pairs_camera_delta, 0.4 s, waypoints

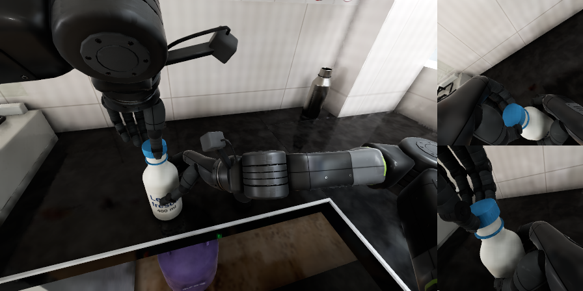R -116 87 403, -79 58 19, -26 -61 75, 62, tips 16 10 125, 21 87 126, 4 87 125, -12 84 122, -27 83 109. L -115 -4 334, -3 78 62, 44 57 -69, 34, tips 15 -22 124, 21 -71 125, 4 -71 125, -12 -65 122, -28 -67 109. Camera 408, 3 -78 -62

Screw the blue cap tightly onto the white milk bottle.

R: position x=+0 y=+0 z=+1 rotation rx=-0.1 ry=+0.0 rz=+0.0 grip=-15 thumb thumb_x=-1 thumb_y=+32 thumb_z=-6 index index_x=-1 index_y=-18 index_z=-1 middle middle_x=+0 middle_y=-12 middle_z=-1 ring ring_x=+0 ring_y=-5 ring_z=+0 little little_x=+0 little_y=+1 little_z=+0 | L: position x=+0 y=+5 z=+2 rotation rx=+0.4 ry=-11.5 rz=-9.2 grip=-15 thumb thumb_x=+3 thumb_y=-29 thumb_z=-9 index index_x=-1 index_y=+18 index_z=-5 middle middle_x=+0 middle_y=+12 middle_z=-4 little little_x=+0 little_y=+0 little_z=+0
